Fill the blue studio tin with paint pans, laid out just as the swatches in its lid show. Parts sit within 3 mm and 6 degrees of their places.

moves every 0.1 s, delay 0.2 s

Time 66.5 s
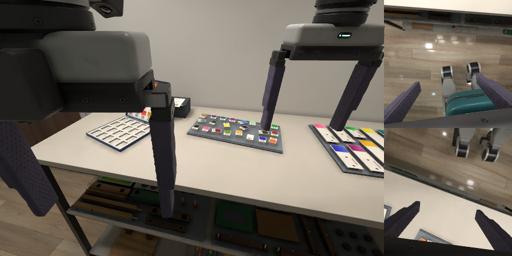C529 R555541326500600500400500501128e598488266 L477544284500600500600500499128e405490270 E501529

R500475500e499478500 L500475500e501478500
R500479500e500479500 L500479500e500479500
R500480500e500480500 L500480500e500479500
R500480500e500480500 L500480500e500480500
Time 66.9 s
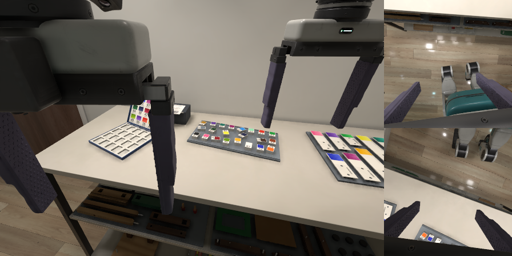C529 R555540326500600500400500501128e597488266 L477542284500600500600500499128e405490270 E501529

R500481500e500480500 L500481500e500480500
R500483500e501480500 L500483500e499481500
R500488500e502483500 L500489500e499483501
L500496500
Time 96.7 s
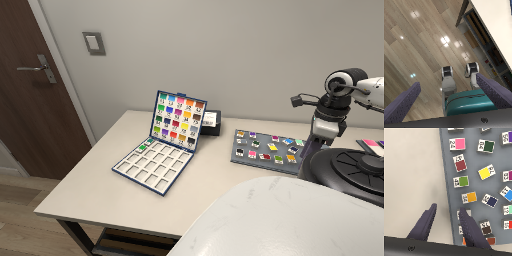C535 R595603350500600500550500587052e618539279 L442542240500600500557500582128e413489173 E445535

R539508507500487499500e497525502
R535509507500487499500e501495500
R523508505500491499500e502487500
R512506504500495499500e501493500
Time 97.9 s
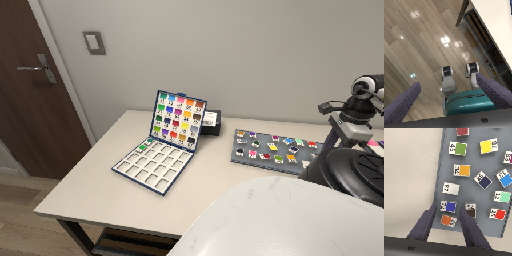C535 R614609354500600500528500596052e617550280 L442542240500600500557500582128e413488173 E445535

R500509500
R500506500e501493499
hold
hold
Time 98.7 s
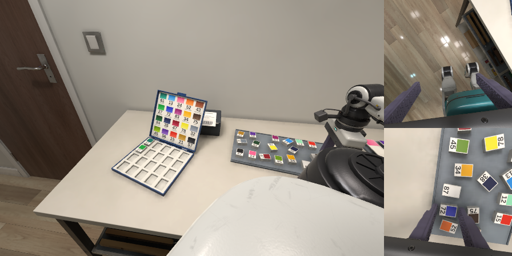C535 R614614354500600500528500596048e617549279 L442542240500600500557500582128e413488173 E445535

hold
hold
hold
R500500500500500500495
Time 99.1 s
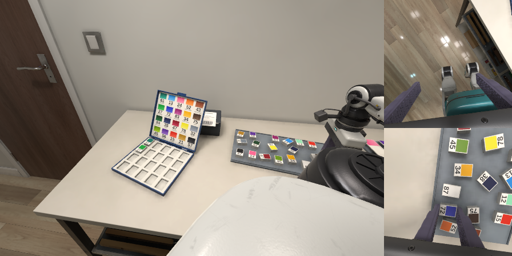C535 R614614354500600500528500596037e617549279 L442542240500600500557500582128e413488173 E445535

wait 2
R500493500
R499486501
R492482501
R482482502
R466485505500501500500e500498509
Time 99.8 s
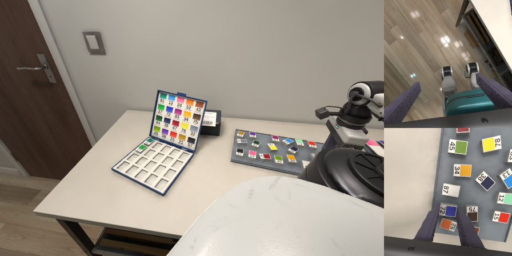C535 R613610354500600500529500596037e617546280 L442542240500600500557500582128e413488173 E445535

R451489507e499500516
R442494508500502500500e497501524
R439498509e495502530
R438500509500502501500e493501534
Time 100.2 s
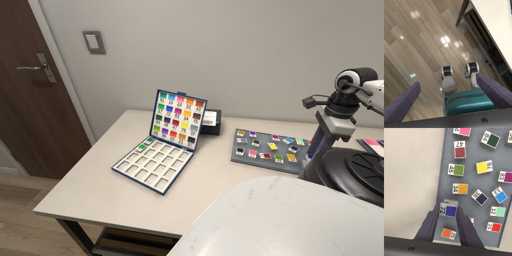C535 R596603357501600500530500595037e617545286 L442541240500600500557500582128e413488173 E445535

R437500509500503501500e490499539
R437500509500503501500e487498542
R438500509500502501500e484497543
R438500508500502501500e479496545
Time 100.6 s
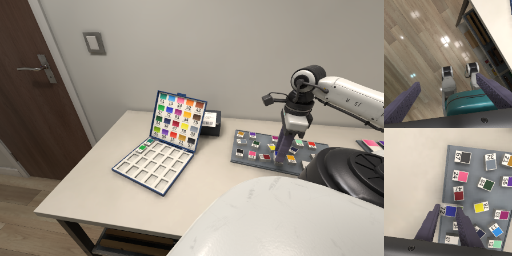C535 R569604361501600500533500594037e612546304 L442542240500600500557500582128e412489173 E445535

R438500508500503501500e473496547
R438500509500503501500
R438500509500502501500
R438500509500502501500
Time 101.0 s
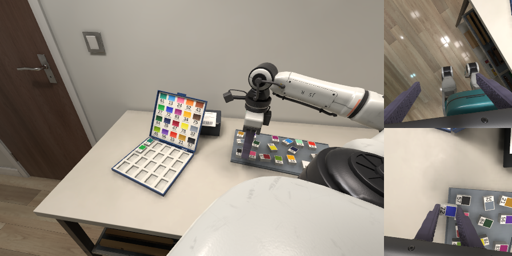C535 R542604364501600500537500593037e601543324 L442542240500600500557500582128e413488173 E445535

R438500509501503500500
R438500509
R438500509501502501500
R438500509500502501500
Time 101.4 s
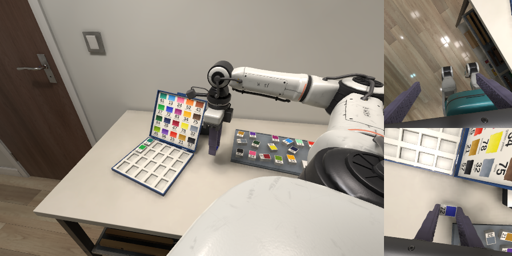C535 R514604368501600500540500592037e581539342 L442542240500600500557500582128e413488173 E445535

R438500509500502501500e443493521
R437500509501502501500e443493516
R439501509501503501500e442494511
R444505508
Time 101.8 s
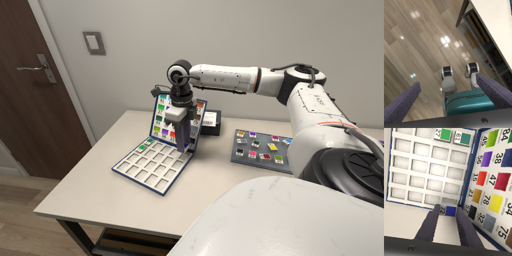C535 R487604372501600499543500590037e556537352 L442542240500600500557500582128e413489173 E445535

R451509508501502501500
R466511506
R481509504
R493505502
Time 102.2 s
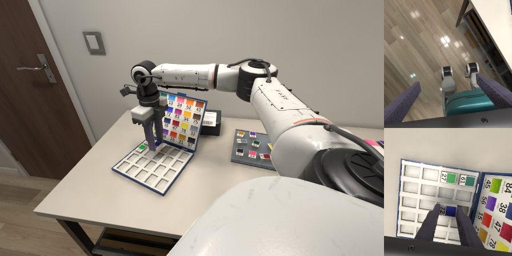C535 R464607375501600499546500589037e534537353 L442542240500600500557500582128e413488173 E445535

hold
hold
R500504500
R500509500
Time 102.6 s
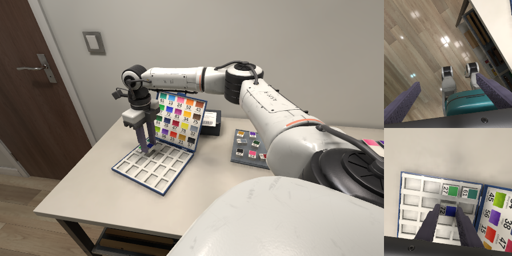C535 R461609376500600500546500589037e533538353 L442542240500600500557500582128e413488173 E445535

R500511500
R500511500
R500509500
R500507500500501500510
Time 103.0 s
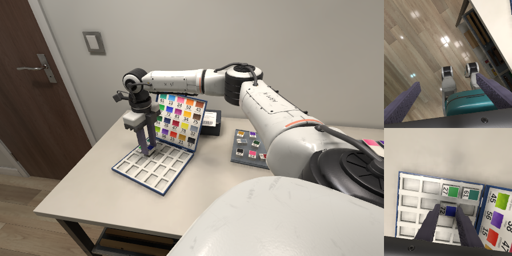C535 R461612376500600500546500589037e532539353 L442542240500600500557500582128e413488173 E445535

R500504500500501500505
hold
hold
hold
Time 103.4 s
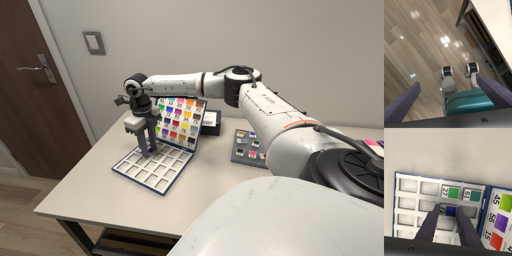C535 R461615376500600500547500588039e532540353 L442542240500600500557500582128e413488173 E445535

hold
hold
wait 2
R501492500
R504484500
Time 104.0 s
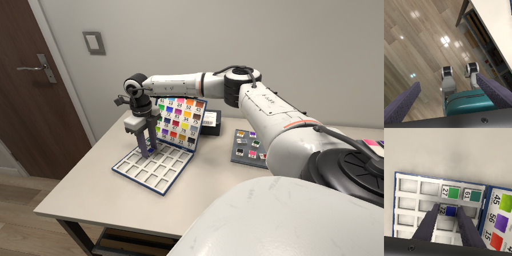C535 R461615376500600500547500588042e532540353 L442542240500600500557500582128e413488173 E445535

R514477498500503500500
R528475496500507500497
R544480494500511500500
R557488493499515500500
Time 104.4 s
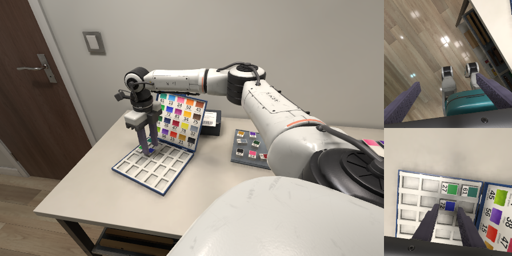C535 R465607375500600500550500587042e540537354 L442542240500600500557500582128e413488173 E445535

R564495492499517499500
R565499491499517499500
R565500490499517499500
R565501490499518499500
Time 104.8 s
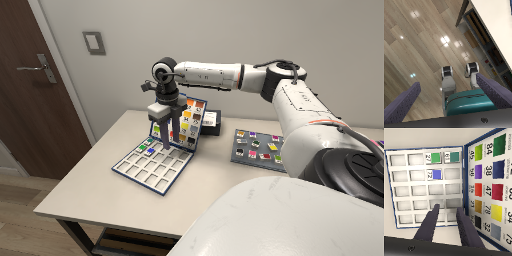C535 R490603372500600501568500573039e565538349 L442542240500600500557500582128e412488173 E445535

R565501491499518499500
R566500491499518500500
R565500491500518500500e548510459 Le500500501
R565500491500517499500e541513457
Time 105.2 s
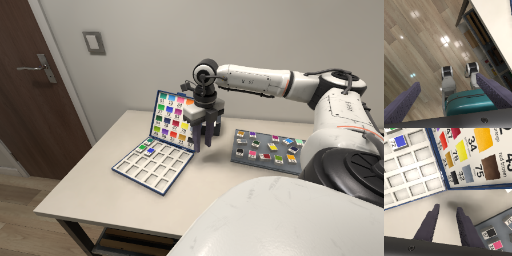C535 R518603368500600500585500553039e590540335 L442542240500600500557500582128e412489173 E445535

R564501491499517499500
R565501491499517499500
R565500491499517499500
R564500491500518499500e521506454
